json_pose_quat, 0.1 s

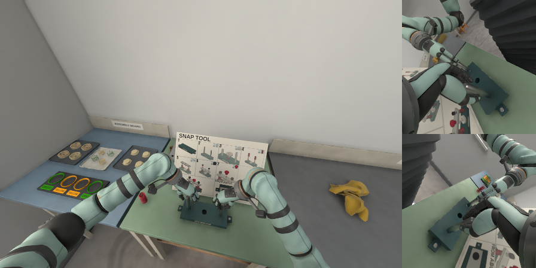R 345 -140 904, 1 4 -100, 26 97 4, 9, tips 13 28 104, 17 48 105, 4 50 105. L 394 -8 904, 0 0 -100, 42 91 0, 30, tips 13 -18 104, 18 -61 105, 4 -60 106. Base. Camera 112 -14 1455, 79 -13 -61, -15 -99 1
{"right": {"position": [0.345, -0.140, 0.904], "rotation": [0.004, 0.131, 0.991, 0.020], "gripper": 0.009, "thumb": [0.013, 0.028, 0.104], "index": [0.017, 0.048, 0.105], "middle": [0.004, 0.050, 0.105]}, "left": {"position": [0.394, -0.008, 0.904], "rotation": [0.002, -0.216, -0.976, 0.000], "gripper": 0.030, "thumb": [0.013, -0.018, 0.104], "index": [0.018, -0.061, 0.105], "middle": [0.004, -0.060, 0.106]}, "base": [0.000, 0.000, 0.000]}

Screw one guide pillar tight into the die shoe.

{"right": {"position": [0.345, -0.139, 0.904], "gripper": 0.000, "thumb": [0.014, 0.039, 0.100], "index": [0.017, 0.042, 0.103], "middle": [0.003, 0.046, 0.103]}, "left": {"position": [0.394, -0.008, 0.903], "gripper": 0.021, "thumb": [0.013, -0.024, 0.104], "index": [0.018, -0.055, 0.105], "middle": [0.004, -0.054, 0.106]}}
